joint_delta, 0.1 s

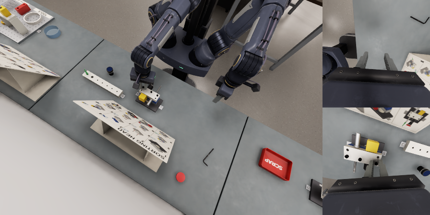R joints -61 64 -70 80 39 74 155, 508 -31 968, 0 -1 -100, 34 -94 1, 15. L joints -28 8 -37 97 -16 73 86, 403 320 1057, 0 0 -100, 100 0 0, 48. Torso joints 495. Base. Camera 838 204 1648, -37 -13 -92, -50 86 9

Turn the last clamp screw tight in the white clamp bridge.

R503491514501486493445500 L500500500500500500500499 B500500500
